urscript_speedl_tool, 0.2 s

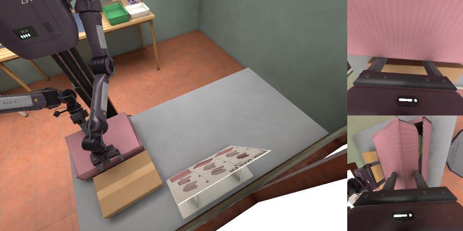R -508 753 424, 26 82 -51, -37 57 73, 49. L -363 820 264, 5 99 -10, 88 0 47, 100. Base. Camera 885, -4 83 56, 100 4 0

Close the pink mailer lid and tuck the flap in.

speedl(in_tool([0.001, 0.019, 0.015, 0.12, 0.02, 0.01]), a=5) # right
rq_move(142) # right
speedl(in_tool([0.000, 0.000, 0.000, 0.00, 0.00, 0.00]), a=5) # left
rq_move(24) # left
set_base([0.000, 0.000, 0.00])
